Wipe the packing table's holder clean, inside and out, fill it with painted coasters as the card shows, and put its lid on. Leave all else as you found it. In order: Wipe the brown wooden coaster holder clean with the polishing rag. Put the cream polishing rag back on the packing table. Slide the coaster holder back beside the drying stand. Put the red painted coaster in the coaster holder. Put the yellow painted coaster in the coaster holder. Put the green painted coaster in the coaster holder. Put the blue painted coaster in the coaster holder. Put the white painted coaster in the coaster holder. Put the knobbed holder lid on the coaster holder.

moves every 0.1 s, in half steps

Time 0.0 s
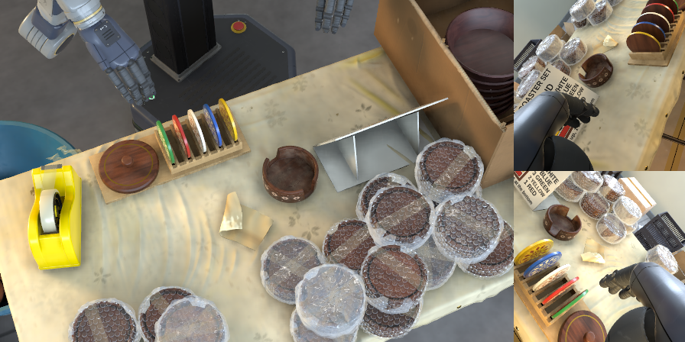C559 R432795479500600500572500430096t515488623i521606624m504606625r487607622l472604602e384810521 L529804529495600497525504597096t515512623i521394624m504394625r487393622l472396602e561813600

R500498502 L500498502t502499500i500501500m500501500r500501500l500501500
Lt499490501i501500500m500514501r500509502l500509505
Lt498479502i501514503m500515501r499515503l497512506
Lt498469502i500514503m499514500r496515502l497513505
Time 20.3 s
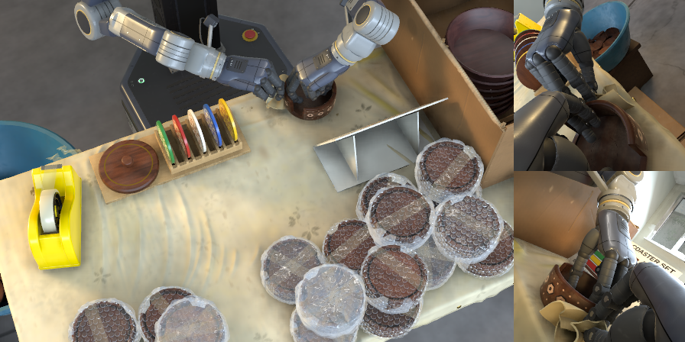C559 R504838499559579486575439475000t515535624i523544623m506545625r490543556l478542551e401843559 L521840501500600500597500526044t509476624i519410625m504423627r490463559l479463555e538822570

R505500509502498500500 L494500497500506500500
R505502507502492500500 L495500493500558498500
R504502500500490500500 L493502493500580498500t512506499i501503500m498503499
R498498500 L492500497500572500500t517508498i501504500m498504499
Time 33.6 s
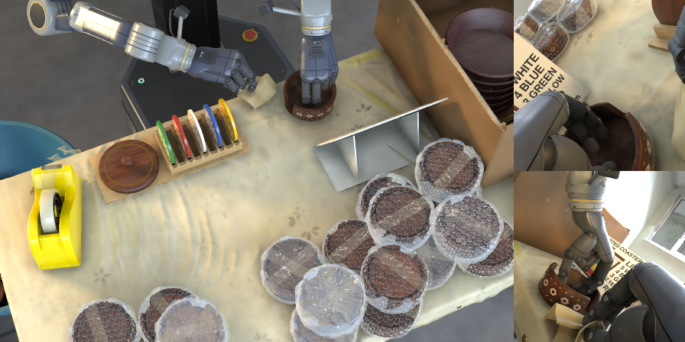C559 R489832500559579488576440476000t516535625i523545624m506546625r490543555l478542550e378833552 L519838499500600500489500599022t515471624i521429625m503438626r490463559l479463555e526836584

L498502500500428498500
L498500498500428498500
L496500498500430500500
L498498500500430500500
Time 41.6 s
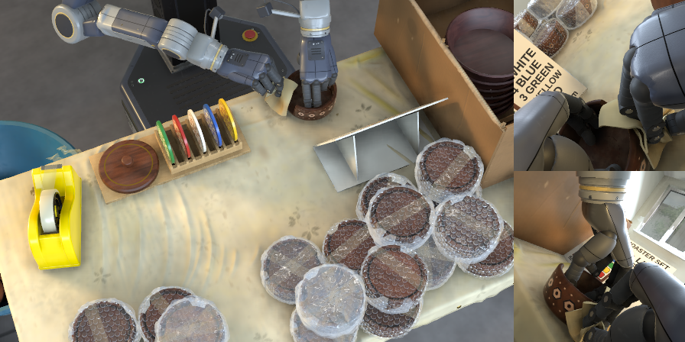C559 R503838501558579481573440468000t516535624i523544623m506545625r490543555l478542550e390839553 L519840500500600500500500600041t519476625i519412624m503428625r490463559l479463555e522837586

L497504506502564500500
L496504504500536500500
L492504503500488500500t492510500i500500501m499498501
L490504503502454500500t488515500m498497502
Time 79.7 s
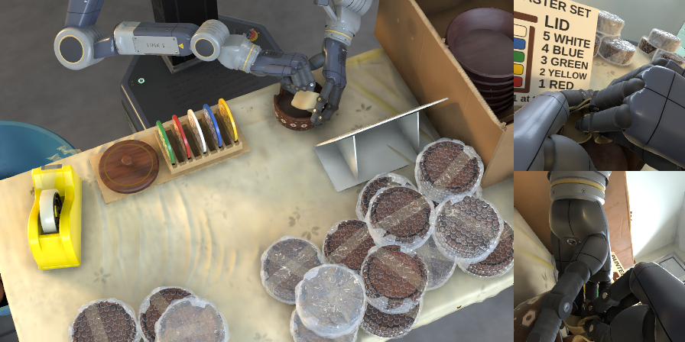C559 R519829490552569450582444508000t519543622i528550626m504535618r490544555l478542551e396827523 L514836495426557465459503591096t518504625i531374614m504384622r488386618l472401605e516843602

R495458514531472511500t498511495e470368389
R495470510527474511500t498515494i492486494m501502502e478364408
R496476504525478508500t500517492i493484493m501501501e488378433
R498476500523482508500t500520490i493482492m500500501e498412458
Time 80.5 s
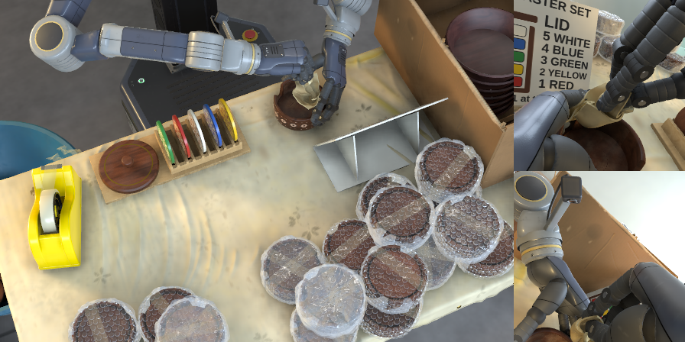C559 R518816494549587505585451517000t518543622i526551626m505534618r490543555l478542550e397798501 L514836495426557465459503591096t518504625i531374614m504384622r488386618l472401605e516843602

R500490504508492501500l500500501
R500498502
hold
Rl501500500
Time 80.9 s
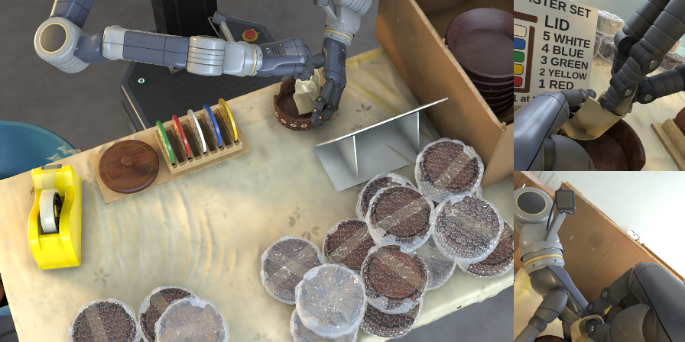C559 R518814495548587510585450518000t518544622i527551626m505535618r490543555l477542551e398798500 L514836495426557465459503591096t518504625i531374614m504384622r488386618l472401605e516843602

hold
hold
hold
hold
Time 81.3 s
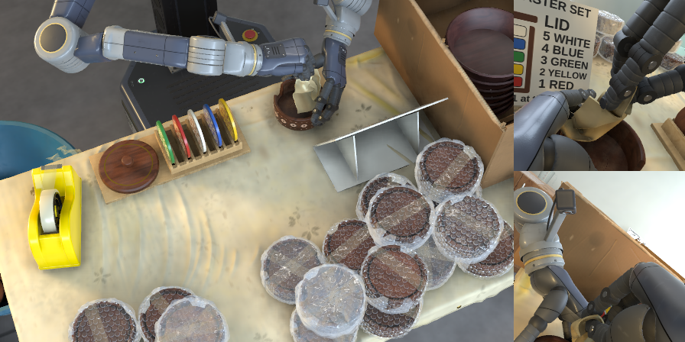C559 R518815495548587510585450518000t518544622i527551626m505535618r490543555l478542551e398798500 L514836495426557465459503591096t518504625i531374613m504384622r488386618l472401605e516843602

R500496502502504500500
R504484504511516507500
R505472509523528516500
R509468513528534519500e498416476
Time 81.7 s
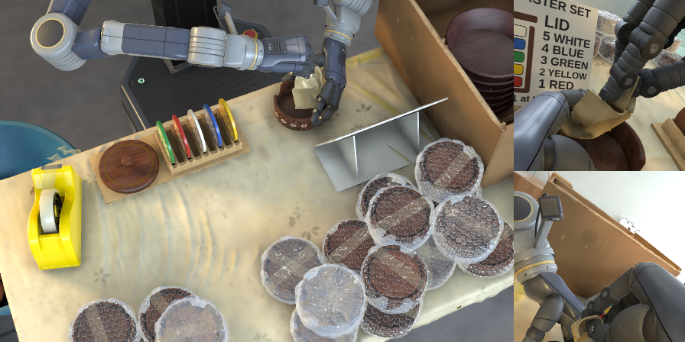C559 R518812496545589513589455504000t518544622i527551626m505535618r490543555l478542551e397792498 L514836495426557465459503591096t518504625i531374613m504384622r488386618l472401605e516843602

R510470517528534519500e504408478
R512476525528534519500e512406483
R513484531528536519500
R517490538528536519500
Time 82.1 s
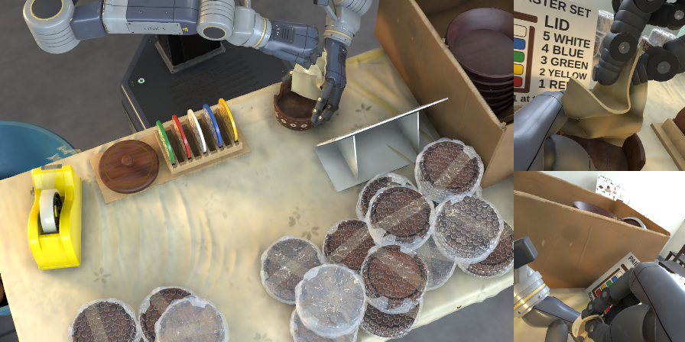C559 R520807501536591521591470472000t518544622i527552626m505535618r490543555l478542551e400771494 L514836495426557465459503591096t518504625i531374613m504384622r488386618l472401605e516842603

R517492538526534519500
R510494523517522512500
R503498508
hold
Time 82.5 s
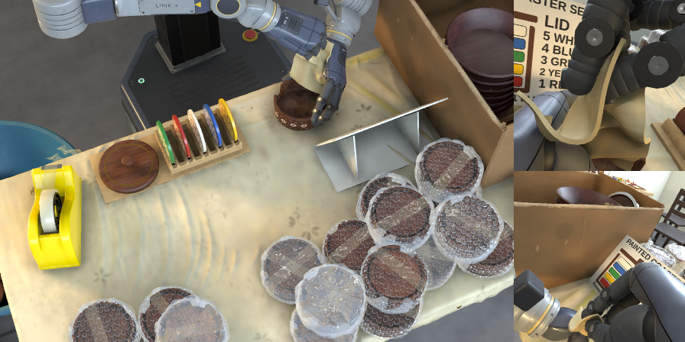C559 R523806506532591527588483455000t518544622i527552626m505535618r490543555l478542551e405762494 L514836495426557465459503591096t518504625i531374613m504384622r488386618l472401605e516843603

hold
hold
hold
R498516498e502506500
R495534493e500516500
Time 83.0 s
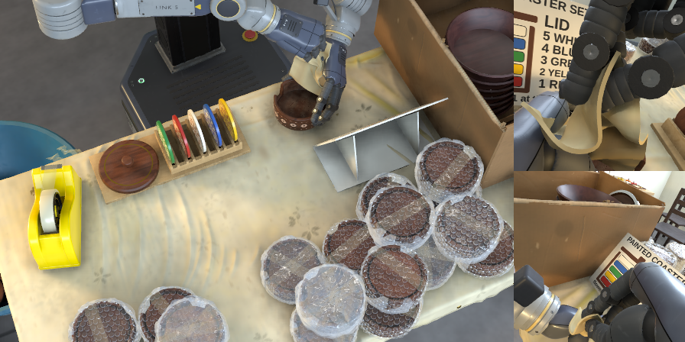C559 R523808506532591527588483455000t518544622i527552626m505535618r490543555l478542551e405763494 L514836495426557465459503591096t518504625i531374613m504384622r488386618l472401605e516843602

R491544489502500500500e496528500
R487548485e492532499
R486550479e488532501 Le502500498
R482550476t498509496m500504503e488532503
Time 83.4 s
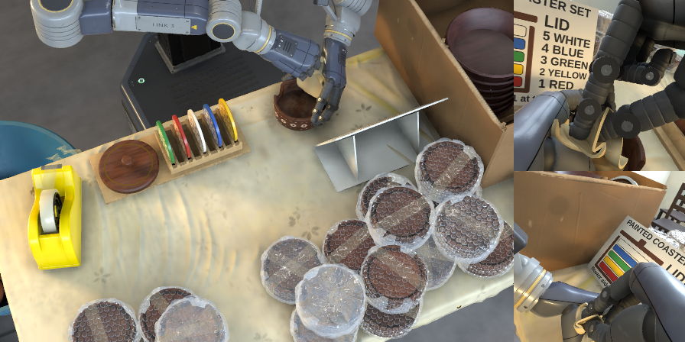C559 R520819502532590528588483455000t518544622i527552626m505535618r490543555l478542551e403769494 L514836495426557465459503591096t518504625i531374613m504383622r488386618l472401605e516842603

R482550476t498507496m500505503
R486548481t498509496m500504503 L496506502
R491546487t498507497m500505503
R493542489
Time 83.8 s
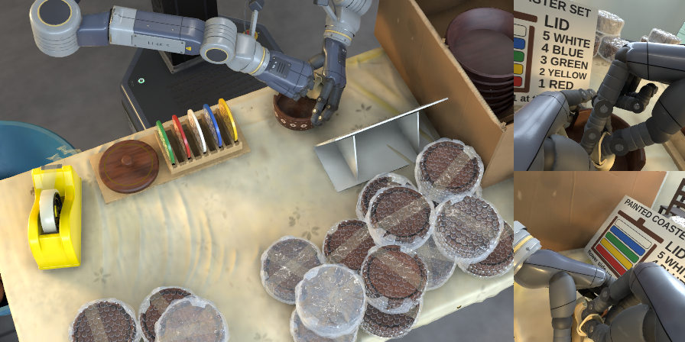C559 R517829497532590528588483455000t518543622i527551626m505535618r490543555l478542551e400776495 L514836495426557465459503591096t518504625i531374613m504384622r487386618l472401605e516843602

R495538491e500520502
R495530493
R496516498
R498506500
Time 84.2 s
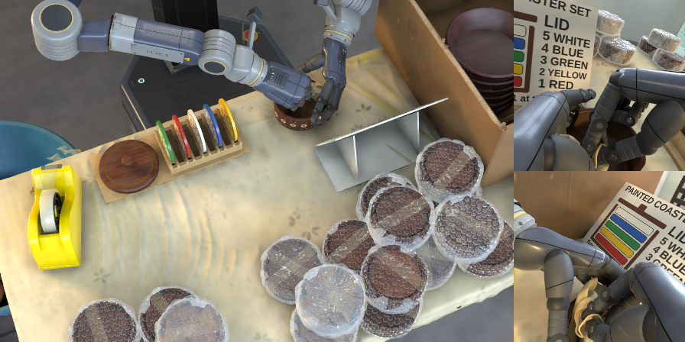C559 R516835496532590528588483455000t518543622i527551626m505535618r490543555l478542551e400780495 L514836495426557465459502591096t518504625i531374613m504384622r487386618l472401605e516844602

hold
hold
R502500502482476502500
R500502502466452503500
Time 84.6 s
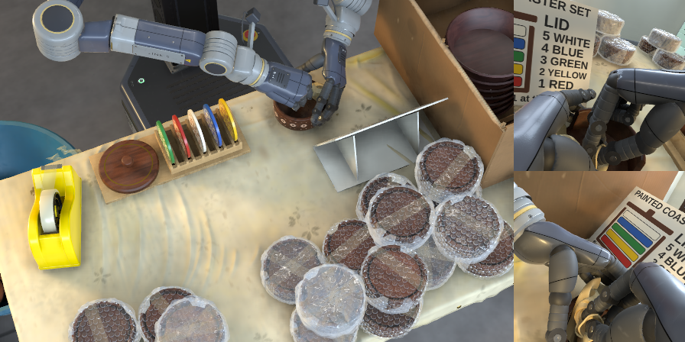C559 R516835496528593523593481468000t518543622i527551626m505535618r490543555l478542551e400781495 L514836495426557465459502591096t518504625i531374613m504384622r487386618l472401605e516844602

R500506500459442504500
R500506502463446505500
R503508510478464502500
R504508518494486501500e512504499
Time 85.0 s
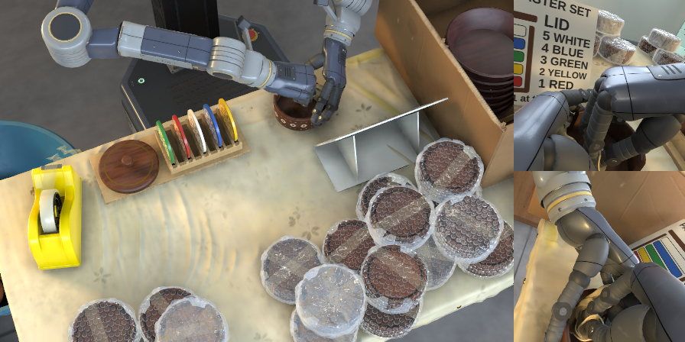C559 R516837497520597511598479503000t518543622i527551626m505535618r490543555l478542551e403786495 L514836495426557465459502591096t518504625i531374613m504384622r487386618l472401605e516844602

R506506521500496504500e512494497
R504502520502496504500e510492497
R503500514
Rt499509496
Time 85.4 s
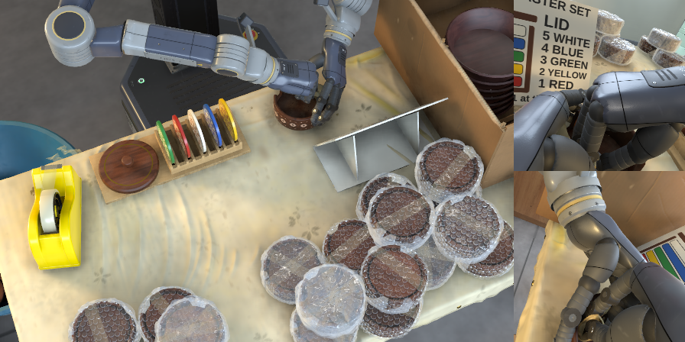C559 R517838499518598512598481504000t518543622i526551626m505535618r490543555l478542551e405785495 L514836495426557465459502591096t517504625i531374613m504384622r487386618l472401605e516843602

Rt499512495i494486495m500503503
Rt500516493i493485493m500501501
Rt500519491i493484493m499500501
Rt500521490i492484493
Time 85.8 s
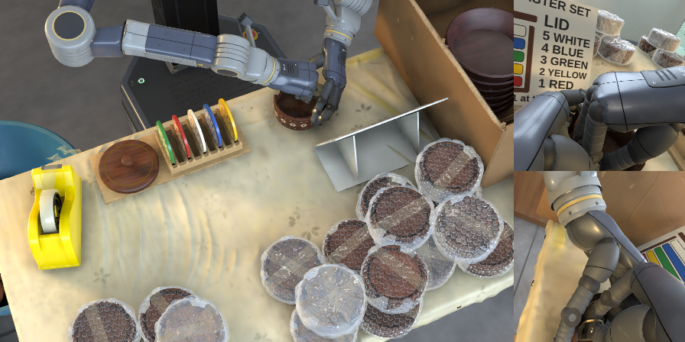C559 R517838499518598512598481504000t519542622i527549625m504534618r490543555l478542551e405785495 L514836495426557465459502591096t517504625i531374613m504384622r487386618l472401605e516843602

Rt500523489m500500499
Rt501525487i492483492m500498498
Ri493482491
R491502505505494513500t502525487i493481491
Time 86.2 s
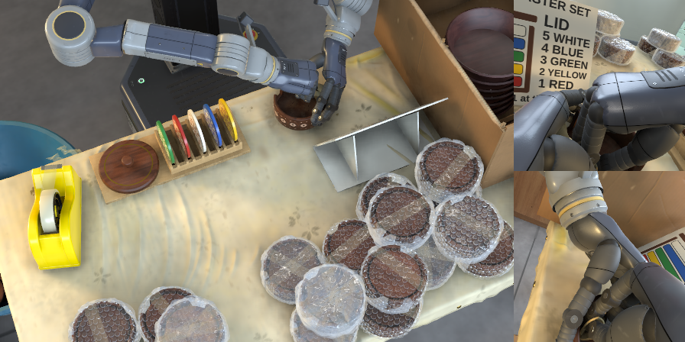C559 R517838500517598513598482505000t517544622i524550626m505535618r490543555l478542551e405785495 L514836495426557465459503591096t517504625i531374613m504384622r487386618l472401605e516843602

R477502506509488529500
R472502501506486539500t502524488
R470500495502488540500t500516492i494485493m500501501
R486498497500494520500t500512495i495487495m500503503
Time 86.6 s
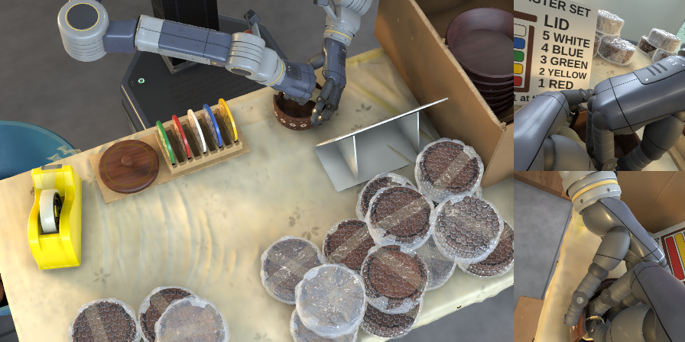C559 R510838499490598517599508513000t519543622i528550626m505535618r490543555l478542551e413778493 L514836495426557465459502591096t518504625i531374613m504384622r487387619l472401605e516843602

R505498509501502490500t499510496i494489495m501504503
R519500512501506470500t499513494i493487495m500502502e469530505
R524500504501508466500t499509496i496488495m501504503
R526500500495514467500t499510496
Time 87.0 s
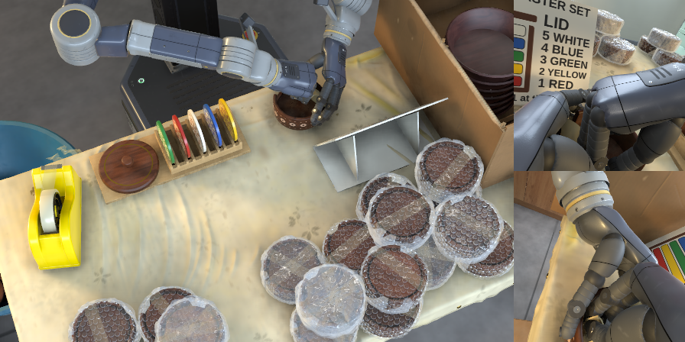C559 R515838500510598517599489508000t518543622i527550626m504535619r490543555l478542551e408783494 L514836495426557465459502591096t517504625i531374613m504384622r488387619l472401605e516844602

R528498499485520468500t499514494i493488495m501502501
R525500494479524470500t500517493i493486494m501501501
R521500488479526472500t500520491i493483493m500499500e486480499
R517498486480524474500t501523488i492482491m499499499e490502503
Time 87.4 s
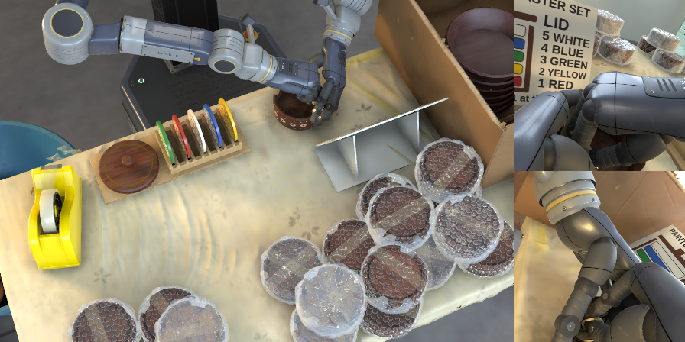C559 R521838497532595499595468494000t518543622i525550626m505534618r490543555l478542551e404783495 L514836495426557465459502591096t517504625i531374613m504384622r487387619l472401605e516843602

R516498483482522480500t501525487i491481491
R510500479483522484500t501522489i493482492m500499500
R507498472483522484500t501524487i492481491m499498499
R504498478487516489500
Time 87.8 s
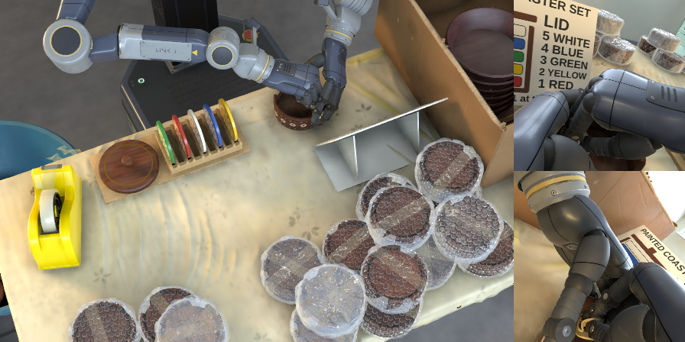C559 R523838492541589483589456485000t517543622i525550626m504534618r490543555l478542551e401799500 L514836495426557465459502591096t517504625i531372612m504384622r487387619l472401605e517843602

R501498486492508495500
hold
R502498496
hold
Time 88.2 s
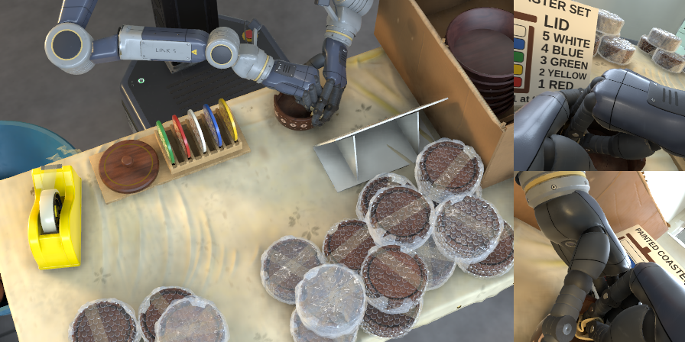C559 R523838491542589480588455484000t517543622i525550626m504534618r490543555l478542551e400804503 L514836495426557466459502591096t517504625i531372612m504384622r487387619l472401605e517843602

hold
hold
hold
Rt502525487
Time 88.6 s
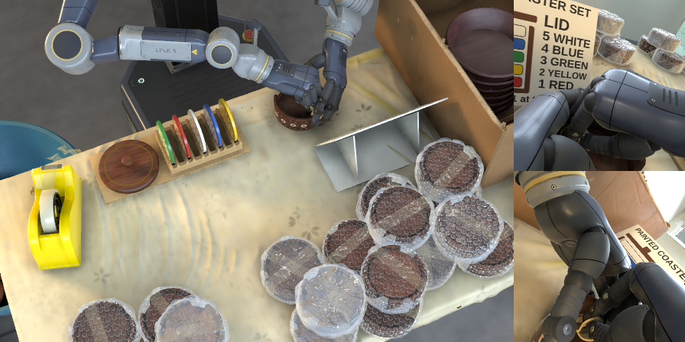C559 R523838491542589480588455484000t517543622i525550626m504534618r490543555l478542551e400804503 L514836495426557466459502591096t517504625i531372612m504384622r487387619l472401605e517843602

R500498500502498502500
R501502512509490507500
R500504524515482511500
R495502530517480514500
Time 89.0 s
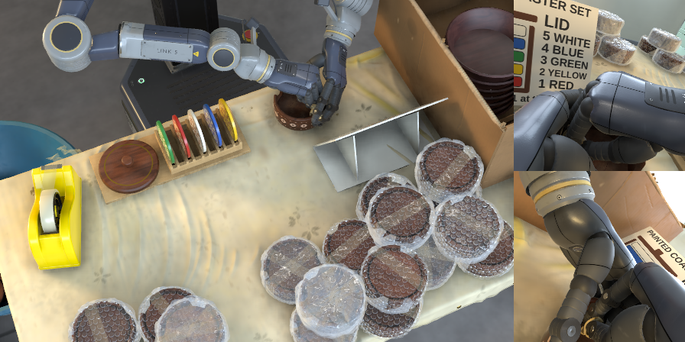C559 R523839495538592490591461489000t517543622i525550626m504534618r490543555l478542551e401795498 L514836495426557465459502591096t517504625i531373613m504384622r487387619l472401605e517843602

R490500525515480513500t501522489i494483492m500500499
R488500519515482515500t501519491i494484493m500501501e532392477
R491498513512486517500t502522489i494483492m500499500e523446490
R491496513512486517500
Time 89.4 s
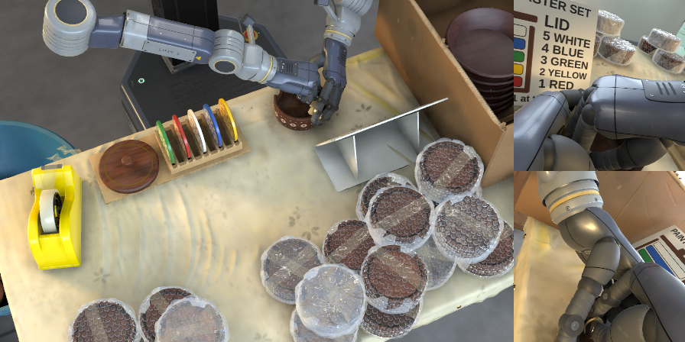C559 R520839498528596503596472497000t518543622i525550626m504534618r490543555l478542551e406775493 L514836495426557465459503591096t517504625i531374613m504384622r487387619l472401605e516843602

R487498513514482519500t500519491i493485493m501501500
R479500512518478522500t500513494i495487494m501504502
R475500512518478528500t500516493i494486494m500502502
R475498510511484531500t500519491i493485493m500501501
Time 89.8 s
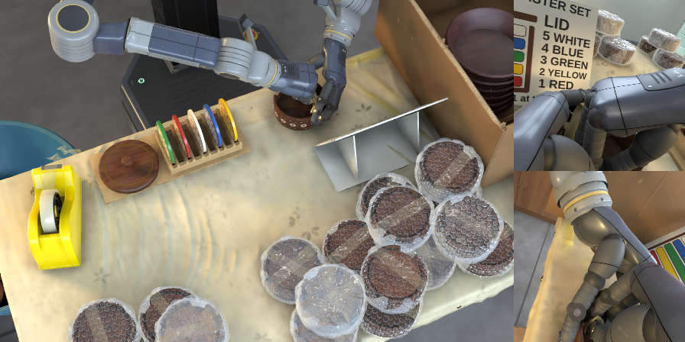C559 R515839500509598517599490509000t517543622i525550626m504535618r490543555l478542551e408779494 L514836495426557465459503591096t517504625i531374613m504384622r487387619l472401605e516843602

R473498506505490535500t501522489i492483492m500499500
R474500496501492536500t501516493i496484493m500502501e539458496
R484500495500496522500t500508497i498488495m501505504e532470497
R502500504500500496500t499511496i495487495m501504503
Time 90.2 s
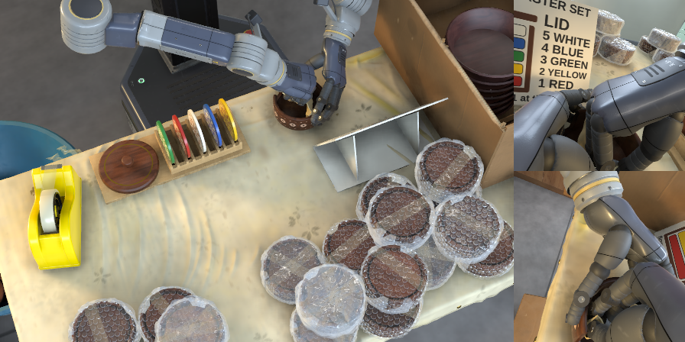C559 R511839500490598518599508513000t518543622i525551626m504535619r490543555l478542551e415772493 L514836495426557465459502591096t517504625i531374613m504384622r488387619l472401605e516843602

R513500509500506476500t499514494i494485494m501502502
R521500508499508468500t500518492i494483493m500500501
R524500502495510467500t501521490i494482492m500500499
R526500500489516471500t501524488i493481491m500499499
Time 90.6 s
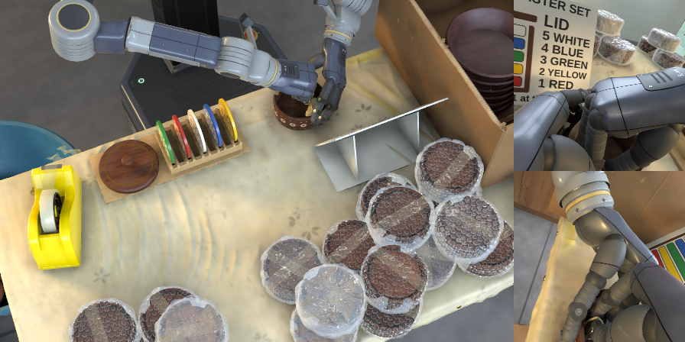C559 R516839500513598515599486507000t518543622i525551626m504534618r490543555l478542551e408778494 L514836495426557465459502591096t517504625i531374613m504384622r487387619l472401605e516843602

R524500496484520472500t501525486m500498498e484488501
R521498492482522474500i493480491e494466497
R517500492482522476500e504458496 Le502500496
R513500491486516481500
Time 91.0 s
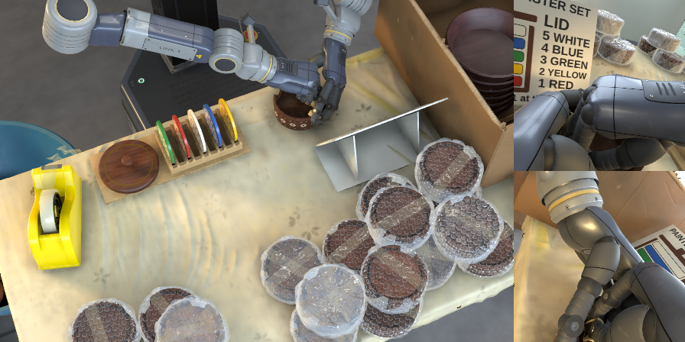C559 R521839497531595499595469495000t518543622i525550626m504534617r490543555l478542551e407773493 L514836495426557465459502591096t517504625i531374613m504384622r487387619l472401605e516844602

R511498493489512487500t500519492i494484493m500502502e492532503
R511498491491512489500t501520490i494483492m500501501e483578510
R509498485489516489500t501524488i492483492m500499500
R508498477485520487500t501526487i491483492m500499499
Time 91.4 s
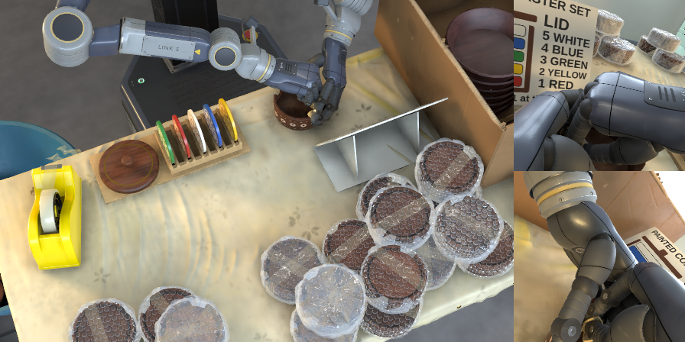C559 R523839494538592488591460488000t518543622i526549625m504534618r490543555l478542551e403786495 L514836495426557465459502591096t517504625i531374613m504384622r487387619l472401605e517843602

R503500488493510493500
R499500508506494505500m500499499
R496500518513486511500
R494500518511486511500
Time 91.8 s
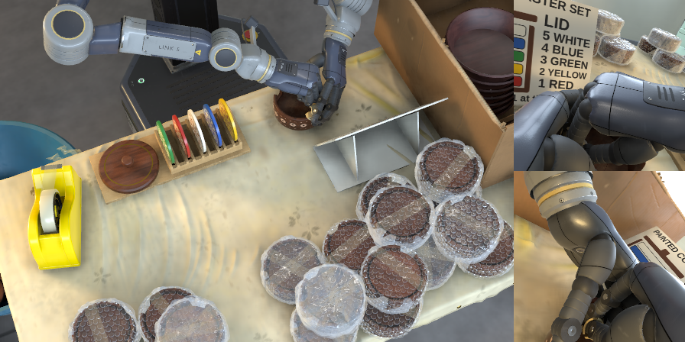C559 R522839495536593493593463491000t518543622i526549625m504534617r490543555l478542551e404784495 L514836495426557465459502591096t517504625i531374613m504384622r487387619l472401605e517843602

R492500521511486509500e536392483
R492498517509488509500e539398494 Le500498496
R493496509509492511500e530438499
R493498507509492511500e506490501
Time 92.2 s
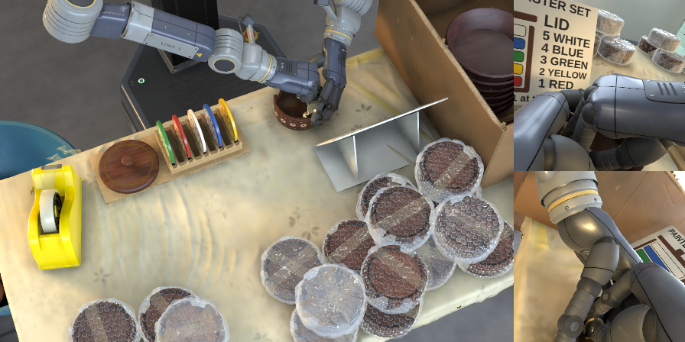C559 R520839498529596502596471495000t518543622i526549625m504534617r490543555l478542551e410764493 L514836495426557465459502591096t517504625i531374613m504384622r487387619l472401605e516843602

R493500509509488511500t501523488i493484492m500501500e490530499 Le502500498
R491498509509488511500t499515493i494487494m500504502e488540499
R487498511511486515500t499511495i495488495m501505503
R483502512516482522500t500514494i495486494m501502503
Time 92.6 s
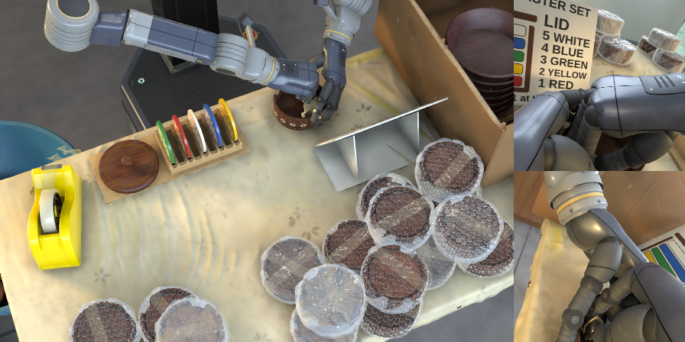C559 R517839500519598511598481503000t518543622i525550626m504535618r490543555l478542551e408770493 L514836495426557465459502591096t517504625i531374613m504384622r487387619l472401605e516843602

R479500510516482528500t500518492i494485493m501501501
R475500506509486531500t501521490i493484493m500500501
R474500504503490532500t501524488i493482492m499499500
R476500496499492534500t501517492i495483493m500502501
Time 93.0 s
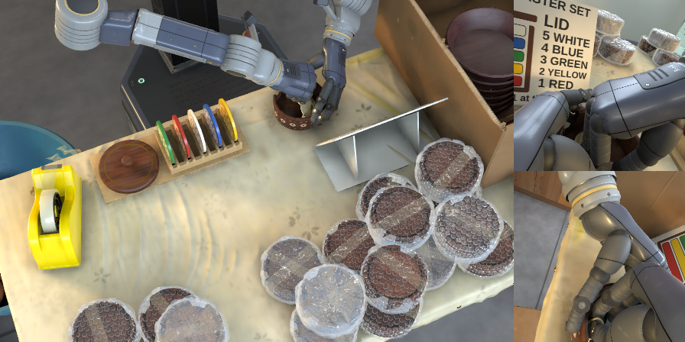C559 R511839500495598518599503512000t517543622i524550626m504534618r490543555l478542551e413769493 L514836495426557465459502591096t517504625i531374613m504384622r487387619l472401605e516843602

R480500494499494528500t500511495i496487495m501504503e534468501
Rt500515494i495486494m501503502
Rt500518492i494485493m500501501
R496500502500500502500t501521489i493483492m500501500
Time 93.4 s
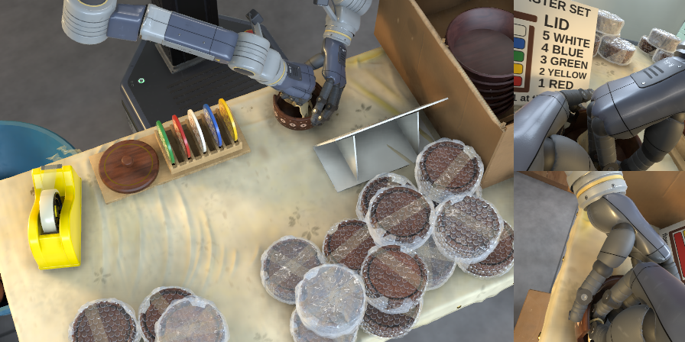C559 R509839500486597518598512514000t516543622i522551626m505534618r490543555l478542551e417765493 L514836495426557465459502591096t517504625i531374613m504384622r487387619l472401605e516844602

Rt501515493i497485493m500503502
R500500500t500508497i498488495m501506504
Rt499509496m501505504
Rt499511496i494487495m500504503
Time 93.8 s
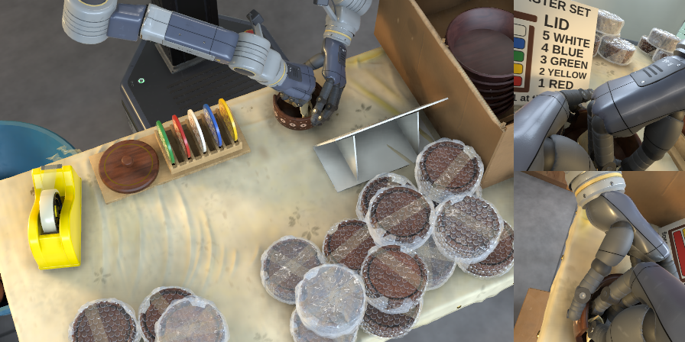C559 R509839499485597518598512514000t518544622i526551626m504535618r490543555l478542551e417765493 L514836495426557465459502591096t517504625i531374613m504384622r487387619l472401605e516844602

Rt499512494i494486494m500503502
Rt500512495
R500498500500504500500t500507497i498487495m499506504
R503496494498526498500
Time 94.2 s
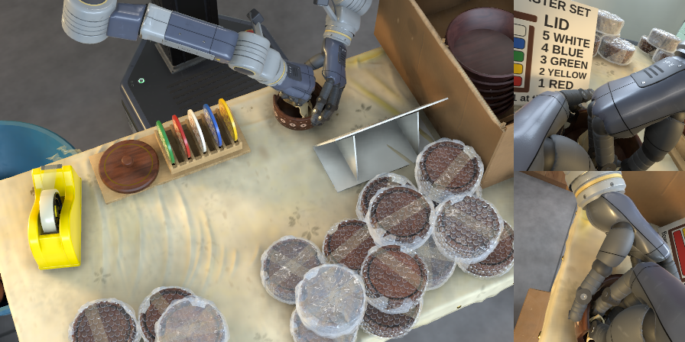C559 R509839499486597518599512511000t518544622i525552626m505535618r490543555l478542551e417765493 L514836495426557465459502591096t518504625i531374613m504384622r487387619l472401605e516844602

R507496489496550498500
R507494487498560498500m500504503e503432510
R509494487496558496500t499509496m500503502
R517498492492544481500t498508497m500503503
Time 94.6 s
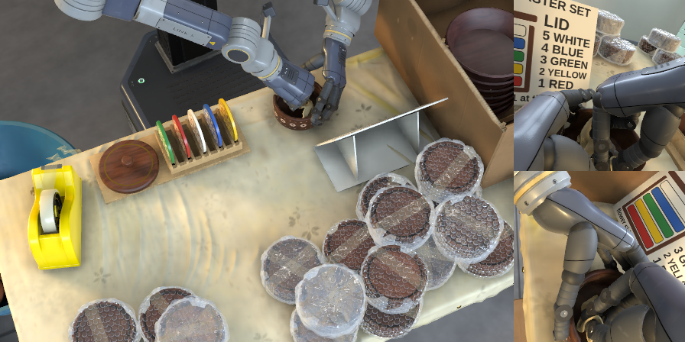C559 R512838496498598519595508469000t518543622i527551626m505536619r490543555l478542551e418752495 L514836495426557465459502591096t518504625i531374613m504384622r487387619l472401605e517844602

R522502496489528467500t498510496m500503502
R516502497491516469500e523460514
R510500503494506479500t498508497e510488505
R507506513499502486500m500504503e481534486
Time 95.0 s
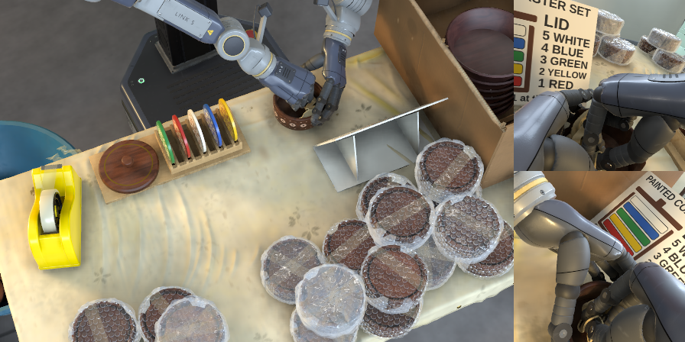C559 R516838496518598512591488461000t518543622i527551626m505536619r490543555l478542551e422743498 L514836495426557465459502591096t518504625i531374613m504384622r487387619l472401605e517843602

R507506509497504488500e450580473
R506500499495506486500
R507498495493508485500
R512504499492506483500
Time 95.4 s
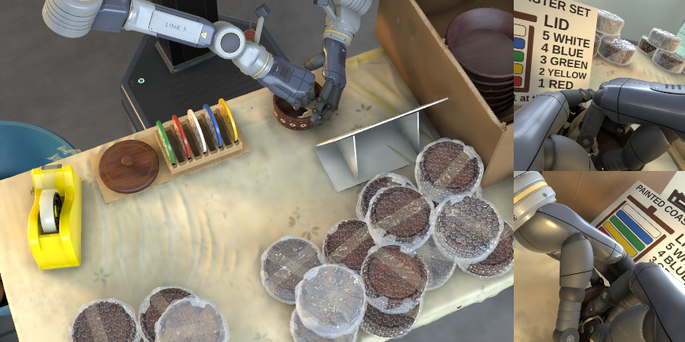C559 R518839496528596508588478457000t518543622i527551626m505536619r490543555l478542551e411761493 L514836495426557465459502591096t518504625i531374613m504384622r487387619l472401605e516843602

R518514502486504479500
R516514499486504481500t499510496i494488495m500503502
hold
R502504500496502498500t499513494i494486494m500501501r500500501
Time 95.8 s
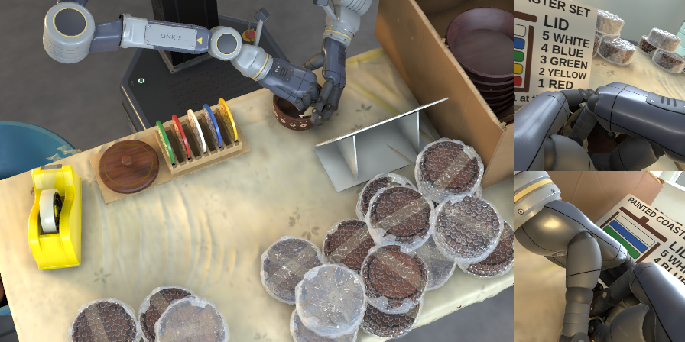C559 R521840496538592501584466457000t518543622i526551626m505536619r490543555l478542551e404782495 L514836495426557465459503591096t517504625i531374613m504384622r487387619l472401605e516843602

Rt500516492i493485493m500500501
Rt500519491i492484493m499499500
Rt501522489i493482492m499498499
Rt502524487i495478490m499496498
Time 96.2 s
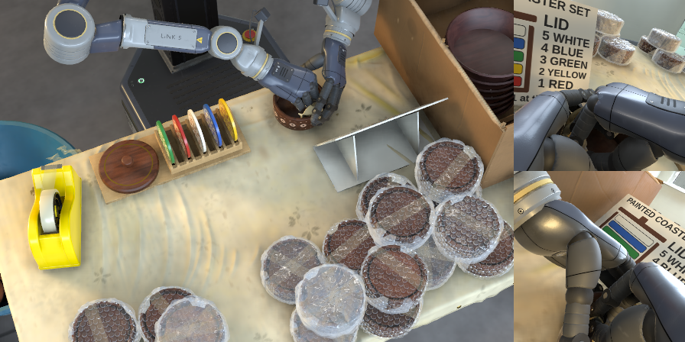C559 R521840496539592500583465457000t518543622i525551626m504535619r490543556l478542551e404783495 L514836495426557465459503591096t517504625i531374613m504384622r487387619l472401605e516843602

Rm500497498
Ri492480491
Ri492481491
R500504500498500500500
R499506490484508497500
R494506475468518495500
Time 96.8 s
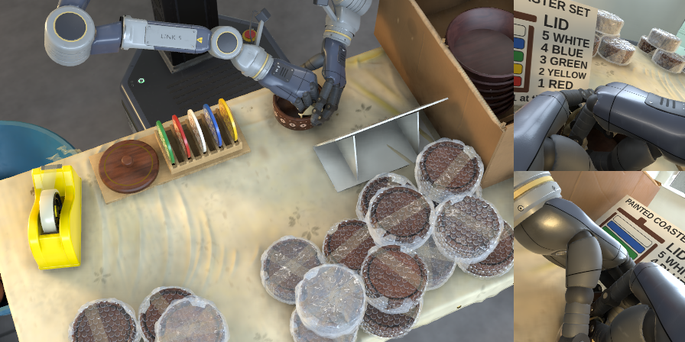C559 R521841495540592495582462457000t518543622i525551626m505534618r490543556l478542551e403788496 L514836495426557465459503591096t517504625i531374613m504384622r487387619l472401605e516843602

R485506468465528507500e504566520
R475504470470536519500e530526505
R470502477479546528500e553504493
R465500489489552535500e575494491
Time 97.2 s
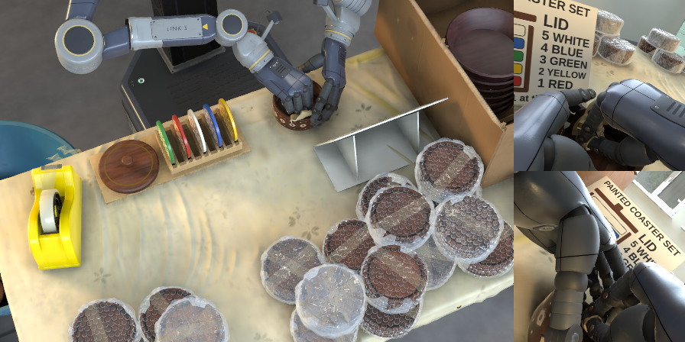C559 R516840487525591467573460445000t518544622i525551626m505534618r490543556l478542551e408797498 L514836495426557465459503591096t517504625i531374613m504384622r488387619l472401605e517844602

R464498503495552536500e587490494
R466498515499548534500e583492498
R472498525510532525500e560498504
R479498530521514514500e520500502
